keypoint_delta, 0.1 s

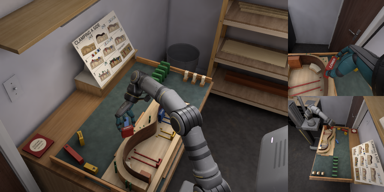R -71 875 714, 18 91 -38, -91 0 -42, 32, tips 13 8 105, 13 66 105, 5 38 53. Base. Camera 1105, 0 69 72, 100 -1 0

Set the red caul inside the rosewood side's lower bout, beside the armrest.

R507501508469501479491501507t502528495i503473493m500500500 B500500500
